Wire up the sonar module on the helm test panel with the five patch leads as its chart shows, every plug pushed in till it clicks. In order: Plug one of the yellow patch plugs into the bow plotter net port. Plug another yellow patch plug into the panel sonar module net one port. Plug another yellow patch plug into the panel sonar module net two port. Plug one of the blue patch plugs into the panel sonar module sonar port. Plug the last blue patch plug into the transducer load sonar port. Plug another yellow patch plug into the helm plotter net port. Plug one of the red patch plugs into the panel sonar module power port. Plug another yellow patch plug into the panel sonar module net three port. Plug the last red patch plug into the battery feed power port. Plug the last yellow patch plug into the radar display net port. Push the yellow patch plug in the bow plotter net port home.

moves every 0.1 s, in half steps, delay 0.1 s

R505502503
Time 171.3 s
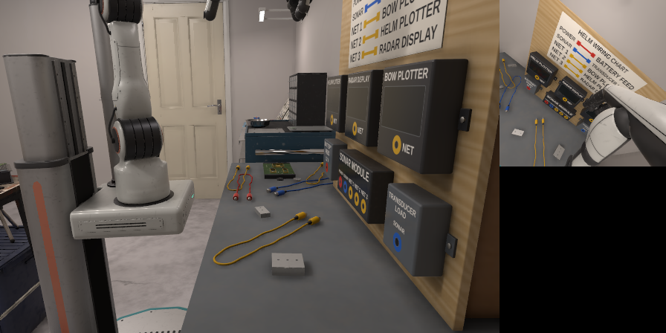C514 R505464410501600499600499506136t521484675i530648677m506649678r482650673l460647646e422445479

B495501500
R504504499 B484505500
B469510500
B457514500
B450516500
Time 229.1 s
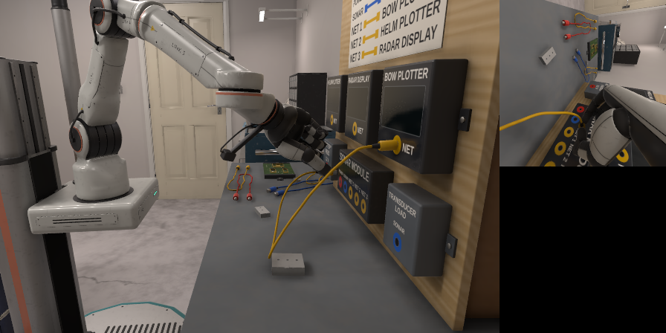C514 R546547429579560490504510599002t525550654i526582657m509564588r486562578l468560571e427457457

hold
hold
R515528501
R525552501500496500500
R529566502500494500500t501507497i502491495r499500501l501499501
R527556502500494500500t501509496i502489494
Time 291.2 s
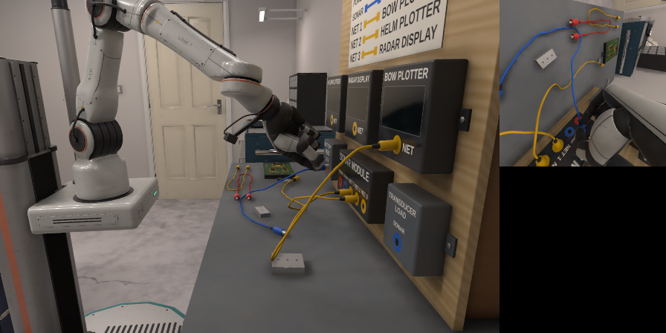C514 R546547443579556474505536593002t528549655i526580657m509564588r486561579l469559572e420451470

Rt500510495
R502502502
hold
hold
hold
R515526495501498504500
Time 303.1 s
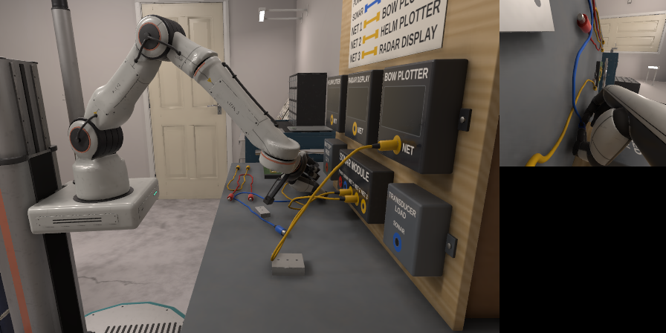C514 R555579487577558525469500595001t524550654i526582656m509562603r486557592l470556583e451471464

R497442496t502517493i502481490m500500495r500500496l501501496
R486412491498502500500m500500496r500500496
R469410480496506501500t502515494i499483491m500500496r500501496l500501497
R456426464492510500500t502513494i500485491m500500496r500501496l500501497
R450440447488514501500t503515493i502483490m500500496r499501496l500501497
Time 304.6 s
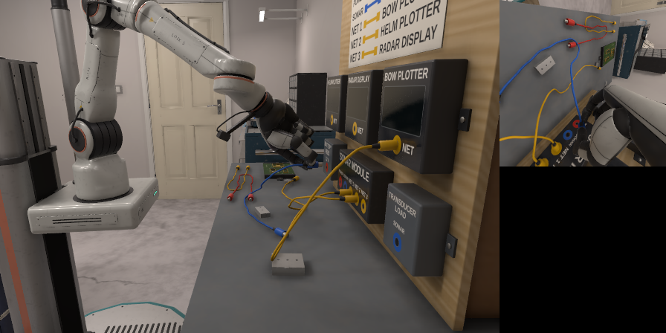C514 R543546444579556476504535594001t525551653i529581657m509564589r486561580l469559572e418450471

R510506498
Rt503515493i500482489r499501499
R506504501498500500500t503511496i500486492m500500499r499501498l500500499
Rt502507498i501491495m500501498l500501499
R504502499m500500499
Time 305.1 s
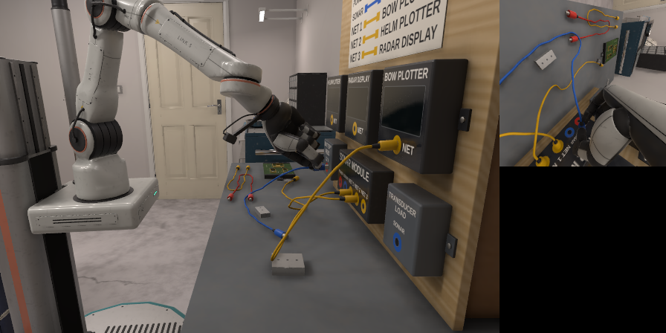C514 R546548443579556474505536593001t526550654i526581657m509564589r485561579l469560572e420451470

Rl501500500
Rm500500501r500500501l501499501
Rm500500501
hold
R510516498500498502500
R523538493501496504500
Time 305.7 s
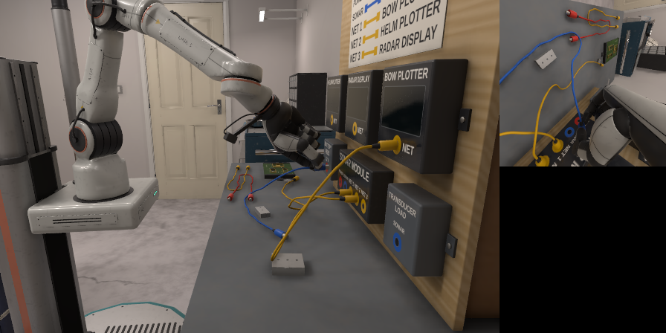C514 R546548443579556474505536593002t526549654i526581657m509564589r485561579l469560572e420451470

R532554487501496506500
R534556487501496506500
R529542490501496504500i502490495
R525522495t500510495i502489493
R518506498t501513495i503487492
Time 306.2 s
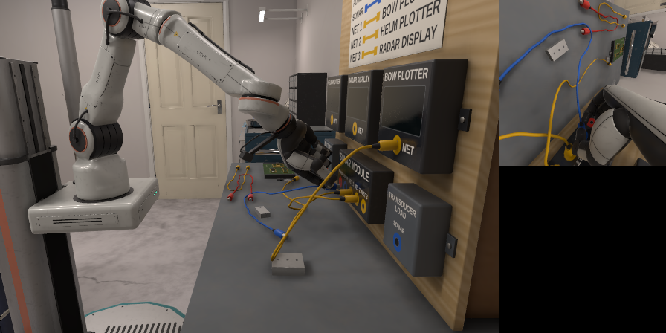C514 R553560441577560478500535594002t526549654i526581657m509564589r485561579l469560572e431457465

Rt500508497i502491495r500501499
Rt500507497
hold
hold
hold
hold
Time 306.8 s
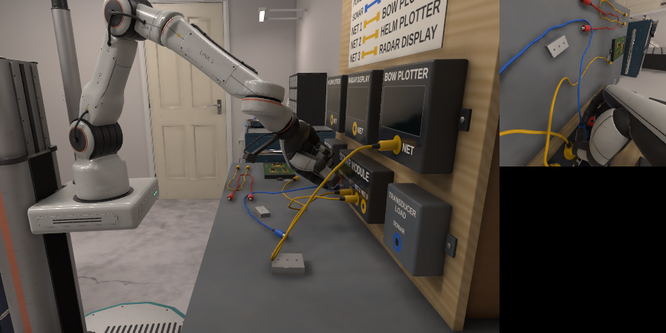C514 R555560441577559478500535594002t526549654i526581656m509564589r486562579l469560572e432458464

hold
R504502499498498498500
R506500501
R510502500
R516502499
R516504499
R512502499500500498500
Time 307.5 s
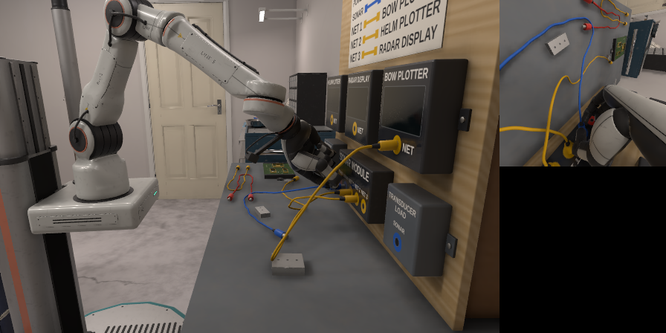C514 R556559441578559478499536593002t526549654i526581656m509564589r486562579l469559572e433458464

Rt500509497i502490494
R508502498t500511496i502488493
Rt500513495i502486492
Rt500515494i502484491
Rt501518492i504482489
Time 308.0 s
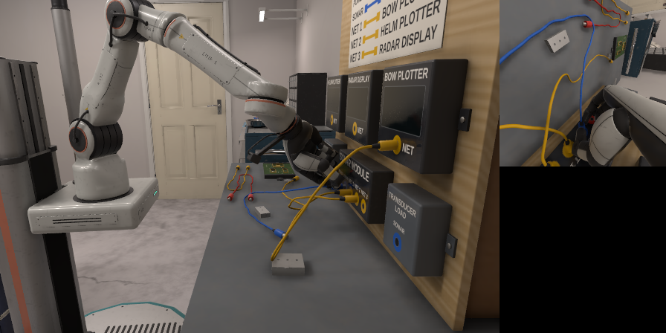C514 R557559441578558478500536593002t526549654i526581656m509564589r486562579l469559572e434459464

R512500499500498498500
R516502499
R518502498501498496500t500518492
R520502498
R522502497500500498500
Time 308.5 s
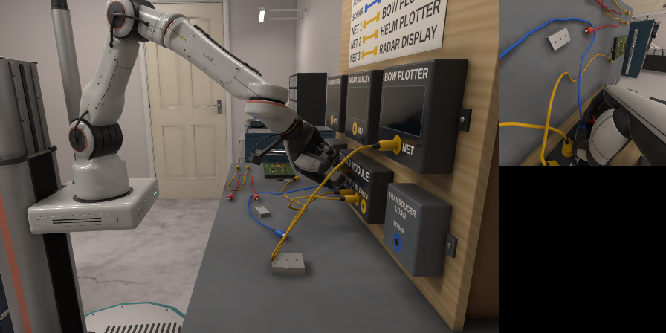C514 R558559441580557479499536593002t527549654i526580656m509564589r486562579l469559572e434459463

R522502499
R516500499
Rt500519491i503483491
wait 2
R510500500t500510496i502491496
R506500499t499500500i500499500
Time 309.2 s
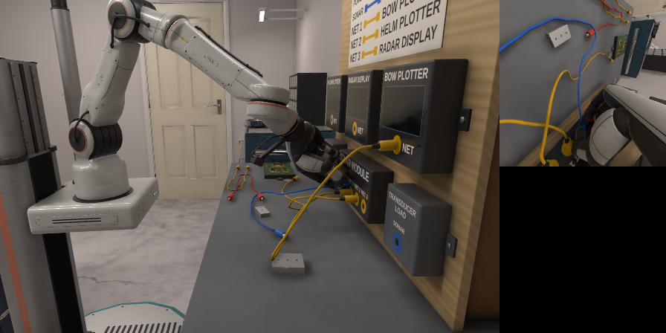C514 R559559441580556479499536593002t527549654i526580655m509564589r486562579l469559572e435460463

R504500499t500499500i500501500
Rt500498500i500502500
R502500500t500498500i500502500
R492496502t500497500i499502500
R465474507t499493500i499509500m500498506r500498505l501498505
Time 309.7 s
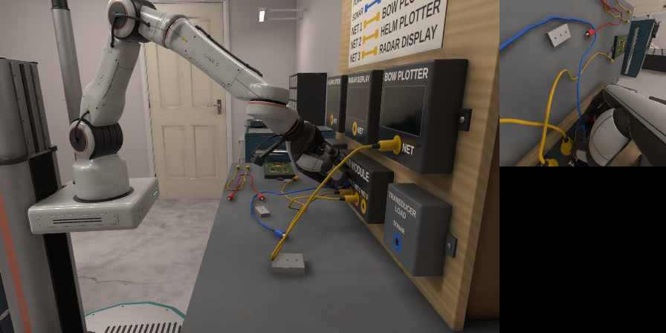C514 R559559441580556479499536593005t527547654i526583656m509564589r486562579l469559572e435459463

R437454513502504502500t499495500i499508500m500497510
R423448512509512502500t498497501m500497511r500497509l501497508
R424460506513520505500m500500509r500500506l500499505
R435476493516528507500m500501506r500501505l500500504
R450490484518530506500m500501504r500500503l501500502
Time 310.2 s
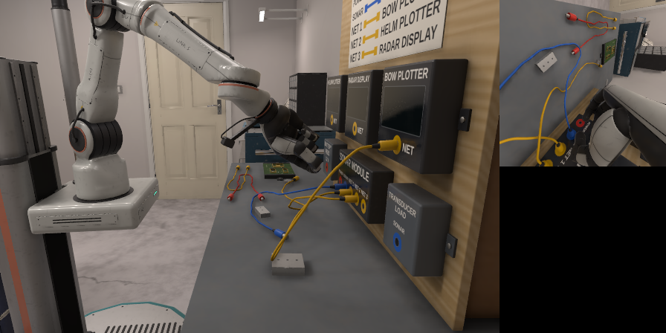C514 R542548443578558475507531595014t525541655i525591656m509561601r486559588l469556580e418450470

R462500477518532506500i500500501l501500502
R469504472516532507500r500499502l501500502
R475510469516532507500r500499502l500500502
R476512466515532505500
R478514466515532505500r500499501l501499501
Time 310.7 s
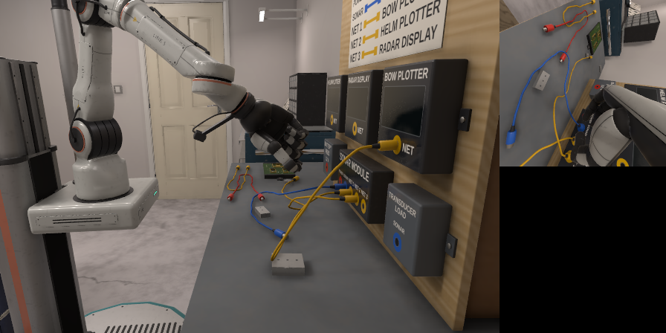C514 R531548436565567464534517593015t525541655i525592657m509562605r486559592l469556583e409448473

R478514466515532505500r500499501
R476516464515532505500
R476518466515532505500
R478524466515532505500
R480534465515532505500
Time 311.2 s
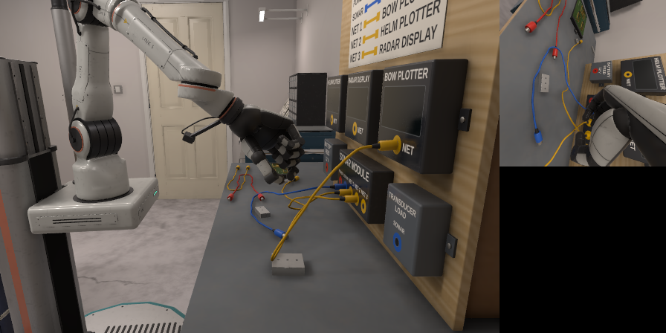C514 R523552426550576458559505580014t525541655i525592657m509562605r486557594l470555585e407447473

R480548463514530507500
R478560466514530507500
R485558477509522506500
R491548486505514503500
R496528493500506502500
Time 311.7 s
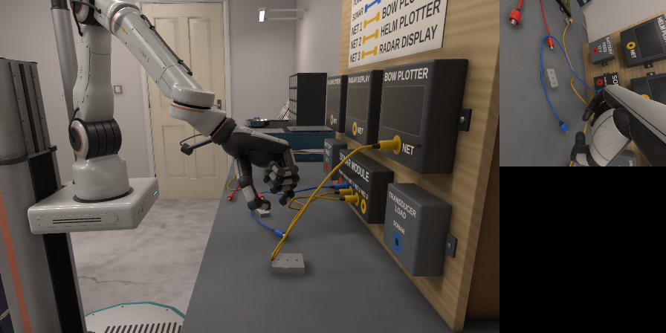C514 R517565417534584458579500562014t525541655i525592657m509562605r486557594l470555585e411448469

R500514498
R502504500
R502504500500500500500
hold
hold
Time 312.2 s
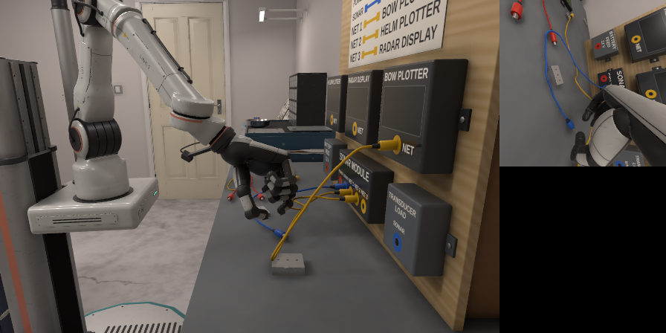C514 R516569416532585457580500560014t525541655i525592657m509562605r486557594l470555585e412449468

hold
R507510503491500494500
R509518506481500488500
R509522506478500484500
R509522506478500484500
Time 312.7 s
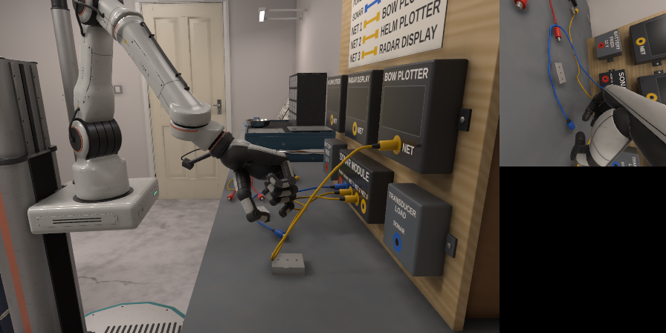C514 R517570416537579451580500559014t525541655i525592657m509562605r486557594l470555585e412449469

R507522505479500486500
R507522505478500484500
R509524504478500484500
R509528502479500488500
R506530501488500492500
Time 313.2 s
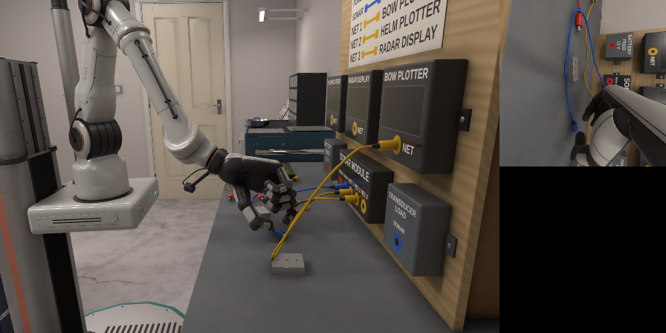C514 R519575416547562437581499559014t525541655i525592657m509562605r486557594l470555585e416450468

R502530500
R502524500
R502516500
hold
hold
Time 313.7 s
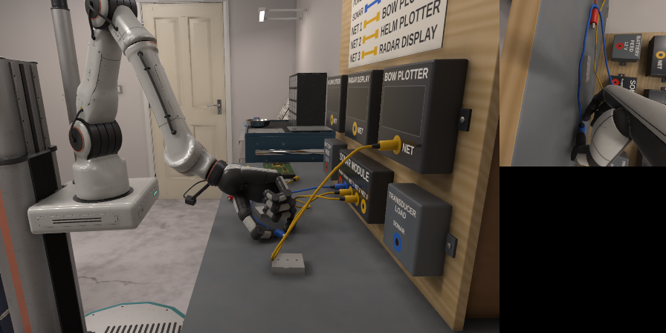C514 R519579416548558435581499559014t524541655i525592657m509562605r486557594l470555585e421453465

hold
Ri500500499
hold
Rt500505500i500495500
hold
Rt501504500
Rt501503500i501495500
Ri501494500
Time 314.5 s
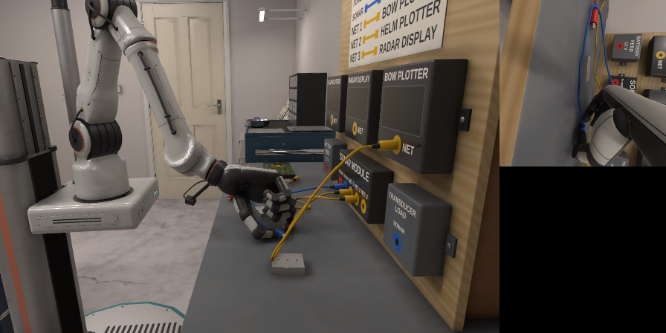C514 R519579416548559435581499559008t524545655i525588657m509562605r486557594l470555585e421453465

Rt501502500
R502508500t500503500i500494500
Rt500504500i500494500
Rt500499500i500499499
Rt501505497i501493496m500500499r500500499l500500499
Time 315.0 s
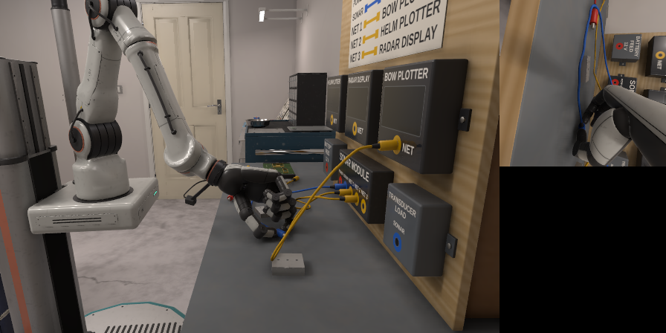C514 R520579416548558435581499559002t524548655i525582658m509562605r486557594l470555585e422453465

Rt502513493i503487492m500500496r500500496l500500496
Rt503519490i504481489m500500495l501500496
R500498500t503518492m500500495r500500496l501501496
R500478500t502519492i503481490m500500495r500500496l501501496
R505450503498498500500t501517492i502483490m500500496r500500496
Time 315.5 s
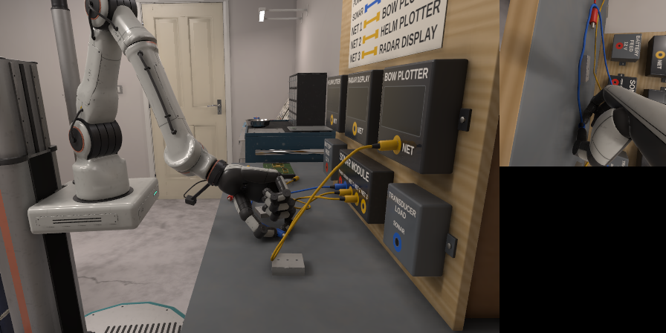C514 R519579416548559435581499559001t525550654i527581656m509562600r486557589l470556580e421452465

R510426510497492503500t501517492i501482490m500500496r500501496l500501497
R518414519497486503500t502518491i501481489m500500496r500501496l500501497
R526412527495482505500t503519491m500500496r499501496l500501497
R531414530495478505500m500501496r499501496l500501497
R536414525495478505500
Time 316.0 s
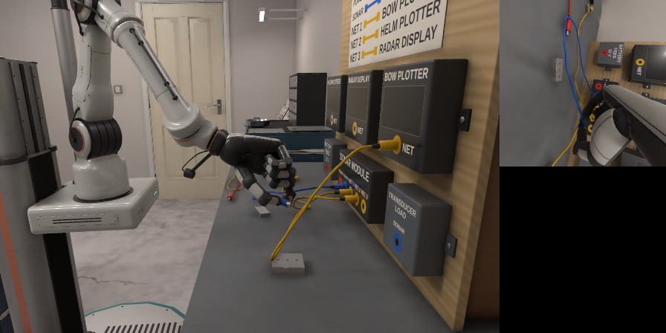C514 R522559420553557438575503567000t524550654i529581657m509562593r486558583l470557575e407447474

R538414516495478505500m500502498r500502498l500501498
R540412504497476503500
R538416488497476503500
R541424473495476505500t503519491m500500499r499502499l500501500
R539450453495478505500
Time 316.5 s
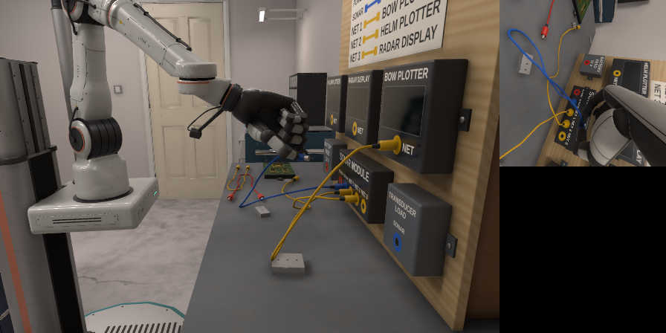C514 R532534424564556447558509581001t525550654i529581657m509564589r486560580l469559572e401446478

R530492428497478505500
R522524411497476505500
R519536404495476503500
R519540406495478503500
R518546412495478503500
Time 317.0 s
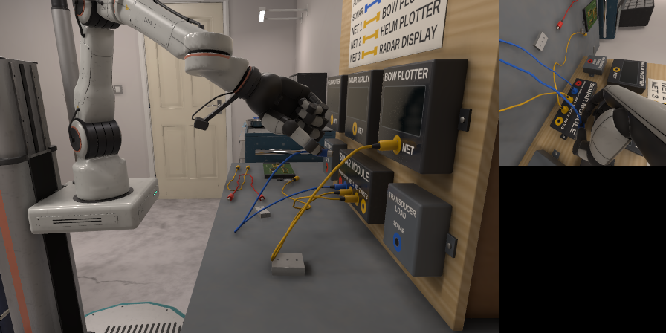C514 R539532406572557460538516591001t525550654i529581657m509564589r485561579l468560572e415451463

R521554416493478504500
R521556416493480504500
R517548415495480503500
R512532410495478503500
R506520413495480503500
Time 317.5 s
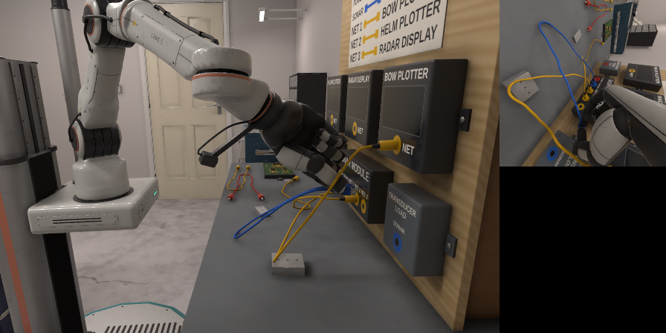C514 R544545384577558473517522596001t525550654i529581657m509564589r485561579l468560572e430467441

R504510432494486501500
R503504454496492501500
R504500481
Rt501516493i500483491
Rt501512495i499487494m500501499r500501498l500500499
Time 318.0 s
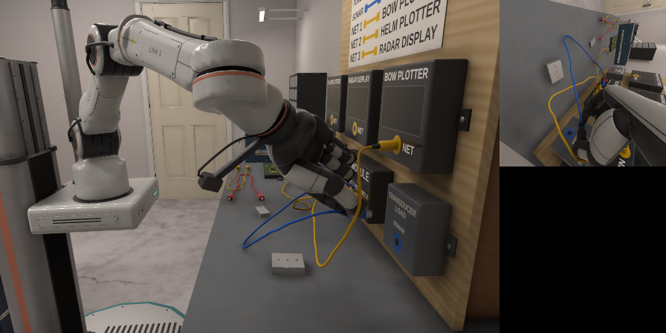C514 R545547368579559481504525597001t525550654i529581657m509564589r485561579l468560572e436482428

R504502499t501509496i500490495
Ri502489495r500500499l501500500
Rm500499501
R504504499
R514522497498496498500
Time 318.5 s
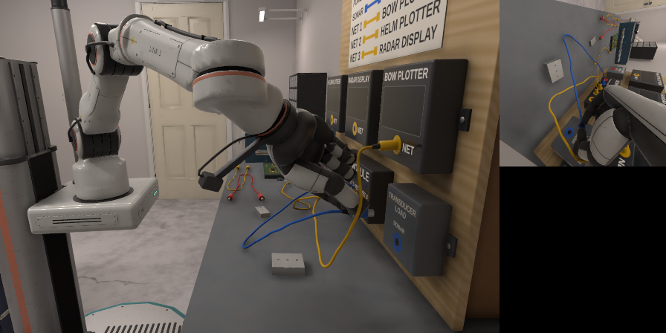C514 R545547368579558480505526597002t524550654i526581657m509565588r486561578l468560571e436481428

R525544495500492498500
R533560493500492498500t502512495i503488494r500500501
R533558491499492496500t502514494i503486492
R527538494t502516493i503484491
R522516495t503518492i503482490
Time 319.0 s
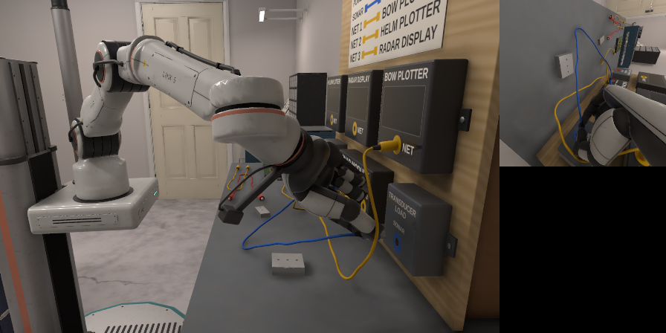C514 R551558367581557485500526596001t524550654i527581657m509564589r486561579l468560572e441492424

R516502499500500500500t503519490i503480488
Rt503520490i500479487
Ri496481488
Rt504517492i499482489r500500499
Rt503513494i501485492m500501498r500501498l500500499
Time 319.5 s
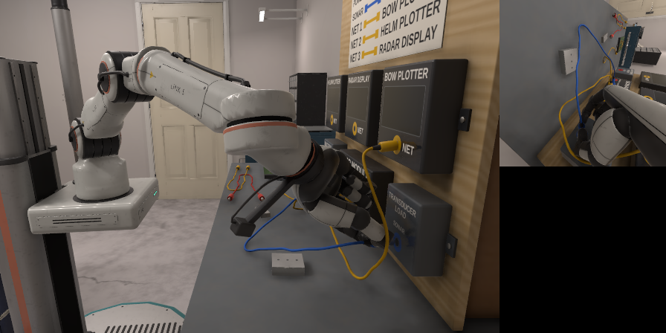C514 R554559367581556485499526596001t523550654i528581658m509564589r486561579l469560572e443495423

Rt503510496i502489494
R506502499m500500499r499500500
R506502499502502498500m500500501l501500501
R510504500t502512495i502487493r500500501
R514502499m500500501
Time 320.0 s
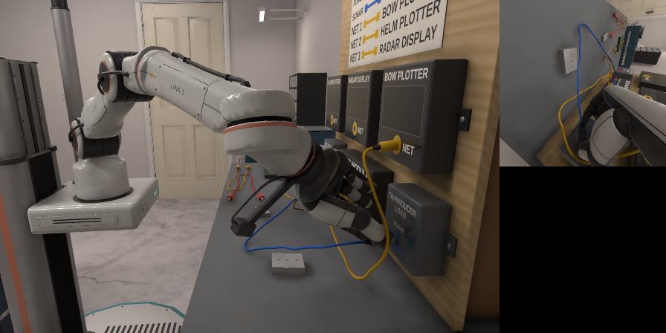C514 R554559367582556485500526597001t523550655i526581658m509564587r485561578l468560571e443495423

R516502499500500500500t502510495i501489494
R516502499t502512495i502487493
Rt503514494i503485492
Rt503516493i504483491
Rt503518491i503481489
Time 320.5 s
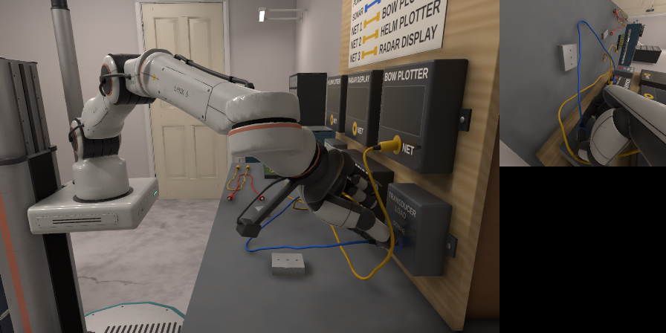C514 R556559367582555485501526597001t524550655i526581658m509564588r486562579l468560572e444497423

R508504498t503520490i502480488
Rt503521490i499480488
hold
Ri505479487
hold
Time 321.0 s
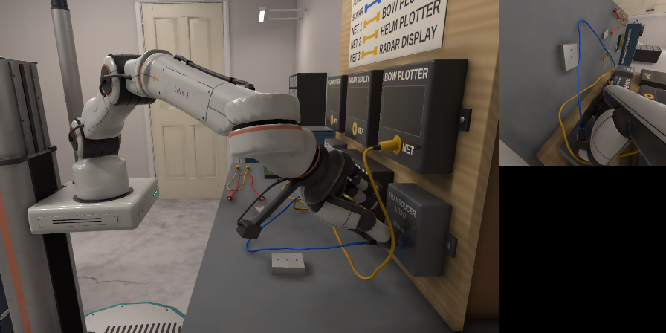C514 R556560367582555485501526597001t523550655i525581658m509564588r486562579l468560572e444497423

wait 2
R512500498
R518498496
R522498495
R526500497
R526500497
